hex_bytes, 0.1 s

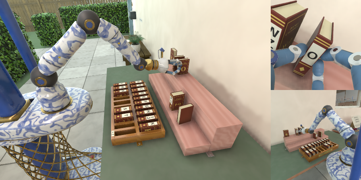R 243 366 805, 95 21 24, 24 2 -97, 18, tips 0 -23 146, 9 10 142, -10 10 142. Base. Camera 1430, -4 55 84, 100 7 0

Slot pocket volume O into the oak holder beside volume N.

800800800800800800FE680080E80D7C97FA7EB82D7FA7EE800800800
